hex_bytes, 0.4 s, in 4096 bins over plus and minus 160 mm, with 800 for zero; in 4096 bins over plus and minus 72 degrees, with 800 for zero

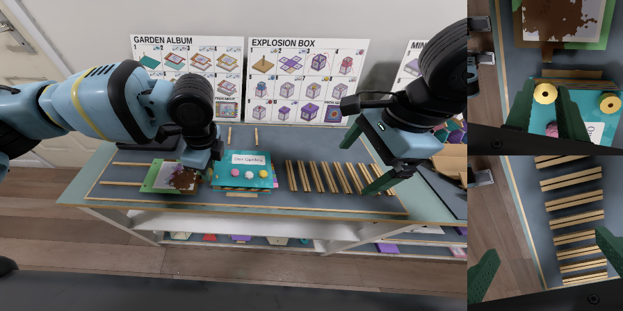R 265 278 199, 0 100 0, 5 0 100, 110. L -68 359 235, 0 100 0, 25 0 97, 25. Base. Head 3 51. Camera 439, 0 78 63, 100 0 0

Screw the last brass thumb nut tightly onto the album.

80080080080080080000F71483B8318018007A4E06800800800800800
